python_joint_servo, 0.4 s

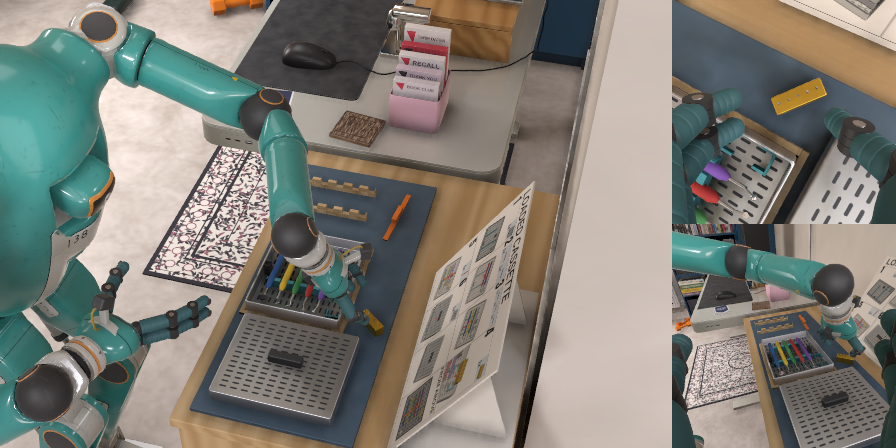R joints 23 46 26 121 124 -73 44, 402 -214 1047, 22 97 -7, 97 -22 -1, 126, tips 0 -75 146, 12 74 147, -12 74 147. L joints 94 24 -67 72 -135 99 -1, 617 63 816, 35 35 -87, 47 -87 -16, 57, tips 0 37 146, 12 -37 147, -12 -36 147. Torso joints 420. Base. Camera 968 -1088 2110, -24 69 -68, 95 32 0
right.servo_j([0.400, 0.802, 0.453, 2.106, 2.165, -1.268, 0.767])
right.gripper.move(0.126)
right.move_thumb(0.000, -0.075, 0.146)
right.move_index(0.012, 0.074, 0.147)
right.move_middle(-0.012, 0.074, 0.147)
left.servo_j([1.632, 0.425, -1.167, 1.254, -2.353, 1.723, -0.009])
left.gripper.move(0.057)
left.move_thumb(0.000, 0.037, 0.146)
left.move_index(0.012, -0.037, 0.147)
left.move_middle(-0.012, -0.036, 0.147)
torso.move(0.420)
base.move(0.000, 0.000, 0.000)

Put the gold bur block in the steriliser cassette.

left.servo_j([1.660, 0.372, -1.196, 1.163, -2.389, 1.703, 0.135])
left.move_thumb(0.000, 0.038, 0.146)
